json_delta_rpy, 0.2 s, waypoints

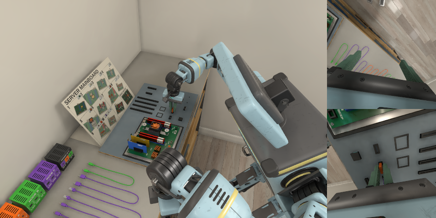R 352 -463 36, 0 0 -100, 87 -50 0, 11. L 526 199 299, 0 0 -100, 0 100 0, 110. Base. Camera 585 462 947, -14 -71 -69, -98 18 0

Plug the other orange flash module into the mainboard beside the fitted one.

{"right": {"grip": 0.00}, "left": {"position": {"x": -0.1, "y": 0.1, "z": 0.2}}, "base": {"forward": -0.1, "left": -0.1, "turn_left": 0.0}}
